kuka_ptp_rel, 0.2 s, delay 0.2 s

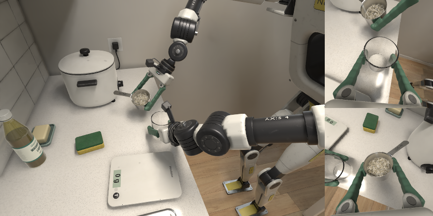R joints 115 19 -124 85 -34 -24 -62, 749 -142 1001, 64 13 -76, 47 -84 25, 76. L joints 97 16 -114 59 -11 28 71, 691 -18 951, 14 -79 -60, -98 -17 0, 74. Torso joints 531. Camera 814 473 1471, -19 -75 -64, -97 23 2

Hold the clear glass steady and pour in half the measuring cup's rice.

R: PTP_REL {A1 -0.34, A2 0.72, A3 1.59, A4 -2.33, A5 0.50, A6 6.46, A7 -9.14}
R: GRIP(54.7)
L: GRIP(64.4)
